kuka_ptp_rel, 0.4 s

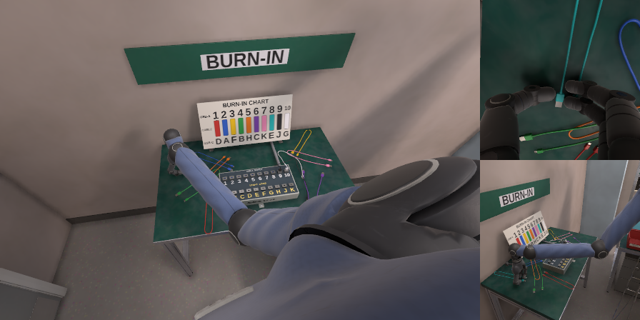R joints 25 0 -7 71 13 -96 93, 863 -207 6, 0 -2 -100, -17 -98 2, 14, tips 0 -19 159, 15 18 160, -15 18 161. Torso joints 940. Base. Head -35 50. Camera 120 -48 951, 52 -37 -77, -57 -82 0

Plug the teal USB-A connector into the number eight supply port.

PTP_REL {A1 0.16, A2 -0.21, A3 -0.43, A4 -0.25, A5 0.22, A6 0.08, A7 0.25}
GRIP(14.9)
